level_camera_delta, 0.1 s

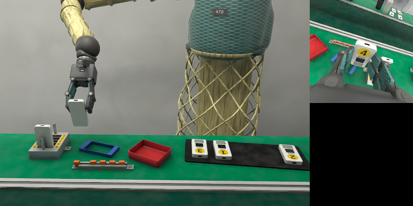R -245 349 840, -1 69 -72, -100 0 2, 50. Base. Camera 1257, 0 37 93, 100 0 0

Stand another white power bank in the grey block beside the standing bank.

R450505500488500500490
